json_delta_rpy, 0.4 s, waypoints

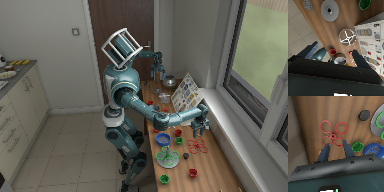R 519 -359 114, -1 0 -100, -95 -31 1, 42. L 349 303 233, 0 1 -100, 77 -64 -1, 110. Base. Camera 80 -1322 1057, 7 85 -53, 99 -10 -3

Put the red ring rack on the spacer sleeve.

{"right": {"position": {"x": 11.5, "y": 2.1, "z": -68.5}, "rotation": {"roll": -0.2, "pitch": -0.4, "yaw": -4.5}}, "left": {"position": {"x": 0.1, "y": -0.2, "z": 0.0}}, "base": {"forward": 0.0, "left": -0.1, "turn_left": 0.0}}
